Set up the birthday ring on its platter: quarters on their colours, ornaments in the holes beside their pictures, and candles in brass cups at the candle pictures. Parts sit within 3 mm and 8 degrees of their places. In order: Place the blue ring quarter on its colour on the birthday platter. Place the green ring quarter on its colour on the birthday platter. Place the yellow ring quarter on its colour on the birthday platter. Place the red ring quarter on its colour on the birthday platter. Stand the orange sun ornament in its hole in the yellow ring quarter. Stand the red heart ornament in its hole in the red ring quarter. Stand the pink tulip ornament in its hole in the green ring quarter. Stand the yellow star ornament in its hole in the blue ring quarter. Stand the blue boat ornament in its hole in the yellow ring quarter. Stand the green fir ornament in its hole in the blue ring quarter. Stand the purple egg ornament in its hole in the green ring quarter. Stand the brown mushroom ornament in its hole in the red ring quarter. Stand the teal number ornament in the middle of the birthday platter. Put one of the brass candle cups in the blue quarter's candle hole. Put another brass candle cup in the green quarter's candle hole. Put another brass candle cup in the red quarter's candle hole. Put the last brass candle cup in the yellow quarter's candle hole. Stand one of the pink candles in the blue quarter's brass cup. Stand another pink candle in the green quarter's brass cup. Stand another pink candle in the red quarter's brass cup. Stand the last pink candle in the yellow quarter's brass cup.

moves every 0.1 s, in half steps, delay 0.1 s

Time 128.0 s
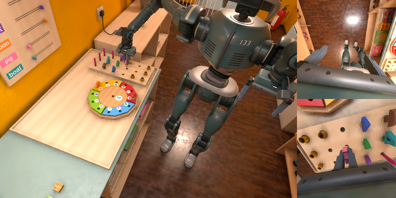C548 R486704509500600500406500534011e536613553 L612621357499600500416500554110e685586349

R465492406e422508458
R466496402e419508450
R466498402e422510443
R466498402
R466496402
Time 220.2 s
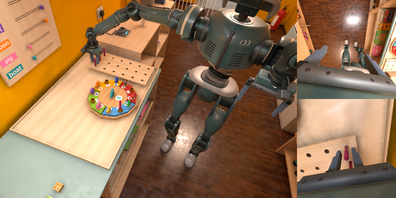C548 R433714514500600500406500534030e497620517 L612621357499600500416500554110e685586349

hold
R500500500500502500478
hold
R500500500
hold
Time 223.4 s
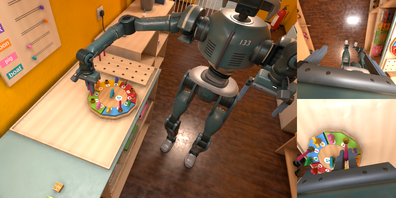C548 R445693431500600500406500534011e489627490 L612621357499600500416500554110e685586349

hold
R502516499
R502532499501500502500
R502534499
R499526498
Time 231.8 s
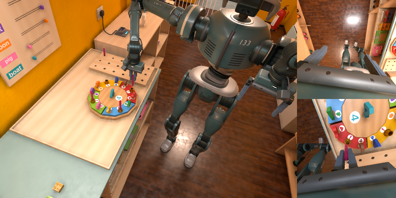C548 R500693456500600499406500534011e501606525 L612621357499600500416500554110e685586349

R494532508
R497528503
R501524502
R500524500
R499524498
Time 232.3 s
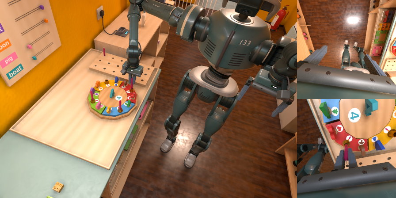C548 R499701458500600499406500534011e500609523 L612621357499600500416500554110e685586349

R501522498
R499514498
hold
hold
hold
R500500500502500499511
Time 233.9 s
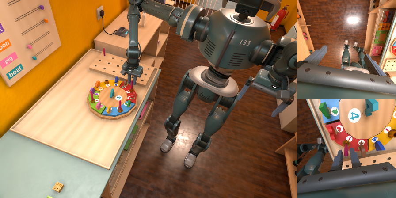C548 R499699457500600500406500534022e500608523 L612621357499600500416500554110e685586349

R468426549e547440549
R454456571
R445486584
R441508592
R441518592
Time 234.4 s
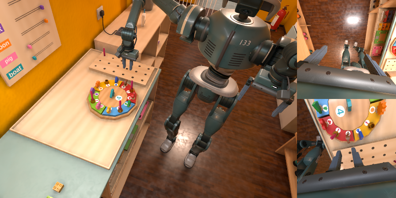C548 R490683472500600500406500534030e512593534 L612621357499600500416500554110e685586349

R441518592
R443518591
R443520591e512502511
R443520591e507510510
R441518592e500516506
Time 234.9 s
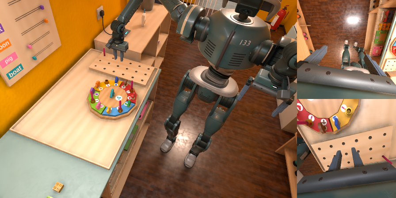C548 R474688496501600500406501534030e518589538 L612621357499600500416500554110e685586349

R441518592
R442518589
R444520589
R443520591502500501500
R443518591
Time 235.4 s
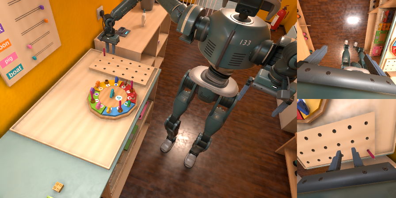C548 R458693521501600499406501534030e516594538 L612621357499600500416500554110e685586349

R442518589
R450522579502500499500
R458530564
R475544538
R490558515
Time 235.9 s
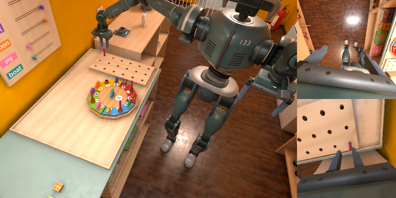C548 R444700543501600499406501534030e507606532 L612621357499600500416500554110e685586349

R499562502
R500554500
R501532502
R501512502
hold
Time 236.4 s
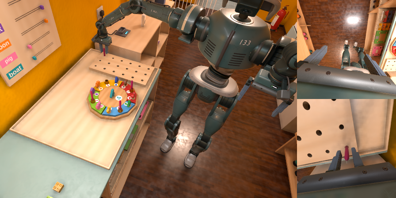C548 R443713544500600500406500534030e500615524 L612621357499600500416500554110e685586349

hold
R499500498500500500478
hold
hold
hold
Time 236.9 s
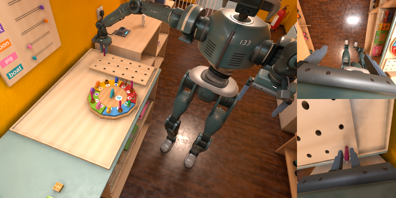C548 R443714544500600500406500534016e500615524 L612621357499600500416500554110e685586349

hold
hold
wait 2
R500474500
R501446498
R502426491
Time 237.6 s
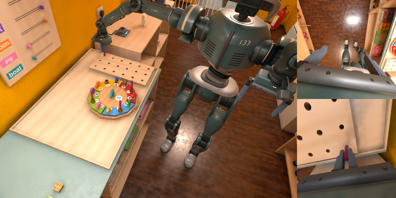C548 R443710544500600500406500534011e501614525 L612621357499600500416500554110e685586349

R504422478
R508432456
R513450434
R519472414
R522488400498500501500
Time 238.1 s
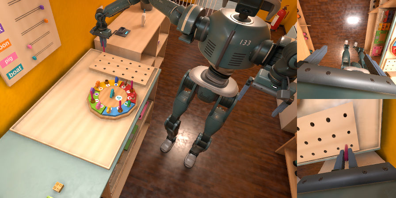C548 R445693533500600501406500534011e510602535 L612621357499600500416500554110e685586349

R522496394
R522496394
R522496394
R522496394
R522496394
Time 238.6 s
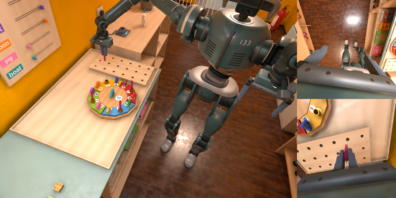C548 R452691505500600500406500534011e510598534 L612621357499600500416500554110e685586349

R524496395
R522496396
R521498398
R516510418
R511522445
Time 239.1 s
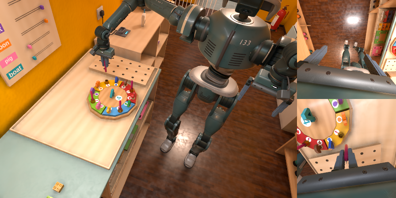C548 R458690477500600500406500534011e504603528 L612621357499600500416500554110e685586349

R507518473498500501500
hold
hold
R500500500
R499504498
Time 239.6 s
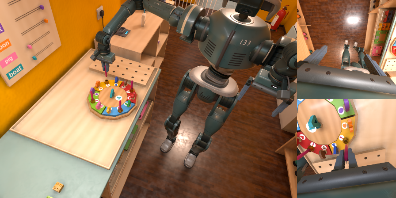C548 R459693472500600500406500534011e502607525 L612621357499600500416500554110e685586349

R499516496500498500500
R500530494
R501532496500498500500
R499528498
R500524500
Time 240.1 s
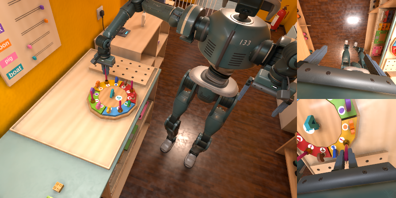C548 R459699471500600500406500533011e500609523 L612621357499600500416500554110e685586349

R500524500
R500524500
R500522500
R500514500
R500504500
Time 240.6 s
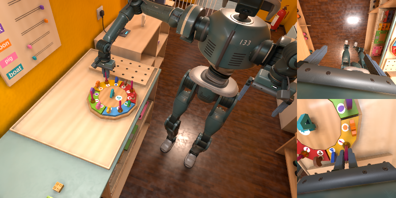C548 R459705471500600500406500533011e499612521 L612621357499600500416500554110e685586349

hold
hold
R500502500500500500511
hold
hold
hold
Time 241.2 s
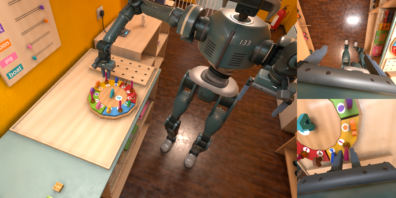C548 R459705471500600500406500533022e499612521 L612621357499600500416500554110e685586349

hold
hold
R500472500
R499442496500500500540
R494424479500500500540
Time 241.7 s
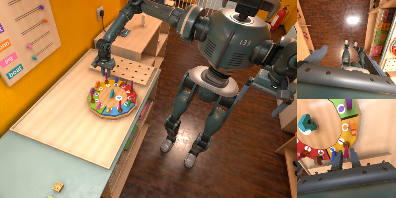C548 R459701471500600500406500533022e499611522 L612621357499600500416500554110e685586349

R490426459500500500540
R484448430500500500535
R480472408
R479482398
R477482396e466548416
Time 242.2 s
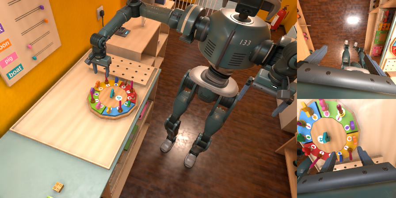C548 R455687454500600500405500532067e497615517 L612621357499600500416500554110e685586349

R477482398
R477482398
R479484398
R477482396
R477482398
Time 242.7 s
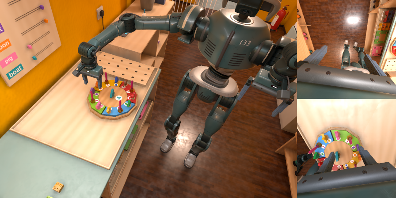C548 R449682426500600500405501533070e489625493 L612621357499600500416500554110e685586349

R478482400
R481484410
R485486423
R490492457
R496498487
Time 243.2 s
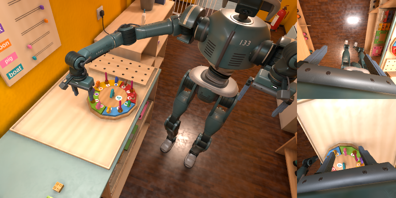C548 R444677402501600500405501532070e491625463 L612621357499600500416500554110e685586349

hold
hold
hold
hold
hold
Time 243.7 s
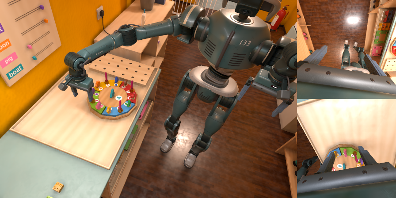C548 R444677402500600499405500532070e491625461 L612621357499600500416500554110e685586349

hold
hold
hold
hold
hold
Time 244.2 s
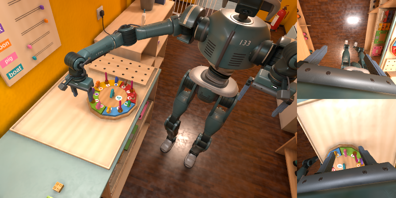C548 R444677402500600499405500532070e491625461 L612621357499600500416500554110e685586349

done
